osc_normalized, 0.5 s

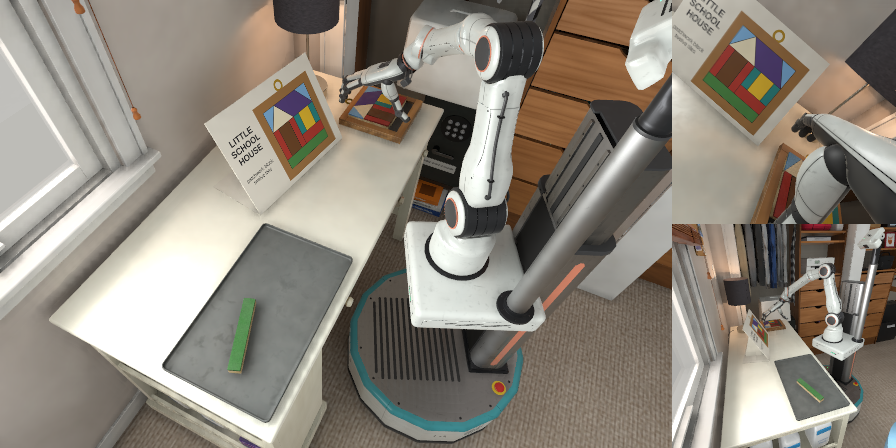R 277 -495 882, -1 1 -100, 90 -44 -1, 136, tips 21 -45 156, 30 176 157, 5 178 157, -18 177 153, -42 172 125. Base. Camera 388 651 1760, 0 -61 -79, -100 -3 3

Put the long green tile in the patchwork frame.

[0.264, 0.600, 0.012, 0.030, 0.062, -0.242, -1.00, 0.000, 0.014, 0.013, 0.000, -0.015, 0.018, 0.000, -0.021, 0.021, 0.000, -0.009, 0.010, 0.001, -0.010, 0.011, 0.000, 0.000, 0.000]
